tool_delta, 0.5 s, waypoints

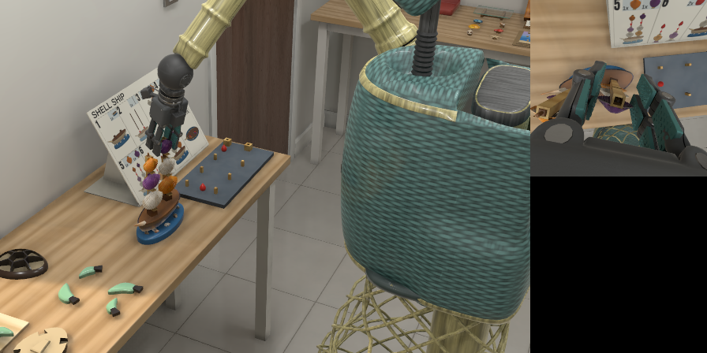R -251 902 1712, -21 95 21, 72 0 70, 44. Base. Camera 1134, 1 50 86, 100 -2 0

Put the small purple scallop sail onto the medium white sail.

R496500511500500500491 B500500500
